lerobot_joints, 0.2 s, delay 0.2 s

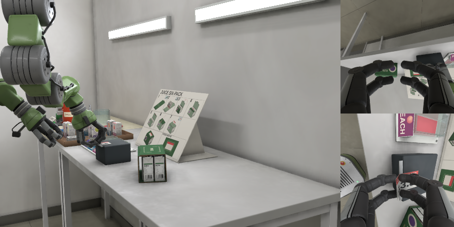R joints -45 -20 73 40 128 99 -146, 467 56 74, 39 -13 -91, 86 -30 41, 1, tips 18 -6 131, 18 10 131, -18 12 130, -18 -5 130. L joints -52 -56 19 135 152 64 88, 273 11 124, 53 -44 -72, 64 77 0, 12, tips 18 14 131, 18 -14 130, -18 -15 130, -18 15 130. Torso joints 814. Base. Camera -457 -1174 387, 74 66 -13, 67 -75 -2
{"right_j1.pos": -44.5, "right_j2.pos": -19.9, "right_j3.pos": 73.5, "right_j4.pos": 39.8, "right_j5.pos": 128.1, "right_j6.pos": 99.1, "right_j7.pos": -145.9, "right_grip.pos": 1, "right_thumb_x.pos": 18.3, "right_thumb_y.pos": -6.5, "right_thumb_z.pos": 130.5, "right_index_x.pos": 18.4, "right_index_y.pos": 10.2, "right_index_z.pos": 131.1, "right_middle_x.pos": -18.4, "right_middle_y.pos": 11.8, "right_middle_z.pos": 130.4, "right_ring_x.pos": -18.4, "right_ring_y.pos": -4.5, "right_ring_z.pos": 130.2, "left_j1.pos": -52.5, "left_j2.pos": -55.7, "left_j3.pos": 18.5, "left_j4.pos": 134.8, "left_j5.pos": 151.7, "left_j6.pos": 64.3, "left_j7.pos": 88.3, "left_grip.pos": 10, "left_thumb_x.pos": 18.5, "left_thumb_y.pos": 14.2, "left_thumb_z.pos": 130.7, "left_index_x.pos": 18.4, "left_index_y.pos": -14.2, "left_index_z.pos": 130.5, "left_middle_x.pos": -18.4, "left_middle_y.pos": -14.7, "left_middle_z.pos": 130.4, "left_ring_x.pos": -18.4, "left_ring_y.pos": 14.7, "left_ring_z.pos": 130.4, "t1.pos": 814.5, "forward.pos": 0.0, "left.pos": 0.0, "turn_left.pos": 0.0}

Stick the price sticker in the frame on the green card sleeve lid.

{"right_j1.pos": -43.3, "right_j2.pos": -19.2, "right_j3.pos": 74.8, "right_j4.pos": 39.1, "right_j5.pos": 128.4, "right_j6.pos": 101.1, "right_j7.pos": -148.6, "right_grip.pos": 0, "right_thumb_x.pos": 18.3, "right_thumb_y.pos": -7.6, "right_thumb_z.pos": 129.9, "right_index_x.pos": 18.4, "right_index_y.pos": 5.6, "right_index_z.pos": 129.7, "right_middle_x.pos": -18.4, "right_middle_y.pos": 9.3, "right_middle_z.pos": 129.9, "right_ring_x.pos": -18.4, "right_ring_y.pos": -3.9, "right_ring_z.pos": 129.4, "left_j1.pos": -52.5, "left_j2.pos": -55.7, "left_j3.pos": 18.5, "left_j4.pos": 134.8, "left_j5.pos": 151.7, "left_j6.pos": 64.3, "left_j7.pos": 88.3, "left_grip.pos": 10, "left_thumb_x.pos": 18.4, "left_thumb_y.pos": 14.7, "left_thumb_z.pos": 130.4, "left_index_x.pos": 18.4, "left_index_y.pos": -14.7, "left_index_z.pos": 130.3, "left_middle_x.pos": -18.4, "left_middle_y.pos": -14.4, "left_middle_z.pos": 130.2, "left_ring_x.pos": -18.4, "left_ring_y.pos": 14.1, "left_ring_z.pos": 130.8, "t1.pos": 814.5, "forward.pos": 0.1, "left.pos": -0.1, "turn_left.pos": 0.0}
